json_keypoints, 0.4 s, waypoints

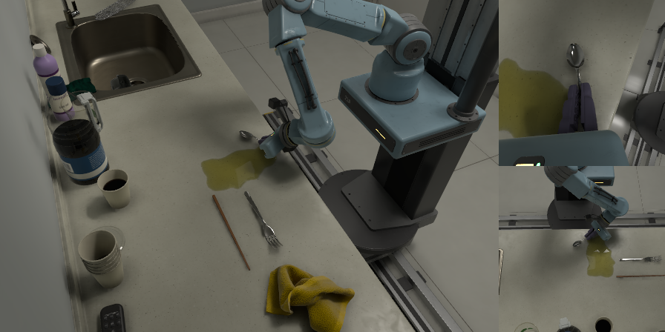R 529 54 21, 41 -67 -62, -86 -51 -1, 5. Camera 923 852 840, -28 -64 -72, -92 40 0
{"arm": {"points": [479.7, 134.7, 95.2, 539.2, 60.6, 20.8, 517.8, 48.0, 20.5]}}

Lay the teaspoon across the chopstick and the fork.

{"arm": {"points": [479.8, 135.4, 136.5, 538.3, 60.3, 62.5, 518.8, 48.7, 62.3]}}
